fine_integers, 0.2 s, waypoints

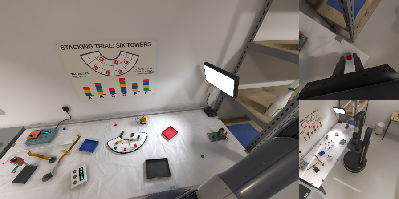R 256 -528 30, 29 -24 -93, -64 -77 0, 28. Base. Head -8 38. Camera 26 140 759, 78 -11 -61, -14 -99 0
25612,-52793,2960,27838,-10103,5499,2771,0,0,0,-1383,6621

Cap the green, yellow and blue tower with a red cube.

25810,-52820,1960,27827,-10107,5507,2771,31,9,3,-1383,6623
